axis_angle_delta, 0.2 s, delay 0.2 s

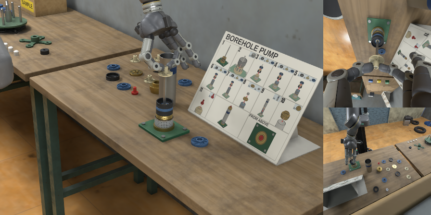R 616 -65 211, 9 -40 -91, 97 25 -2, 11, tips 0 -21 158, 30 96 176, 0 14 160, -30 96 176. Base. Camera -6 -1420 806, 37 82 -44, 92 -40 2

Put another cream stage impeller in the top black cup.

position: 0.0 0.0 -5.0; rotation: 0.55 -0.80 0.25 0.1; gripper: 0.0; thumb: 0.0 0.3 -0.1; index: 0.0 0.0 0.0; middle: 0.0 -0.5 -0.2; ring: 0.0 0.0 0.0
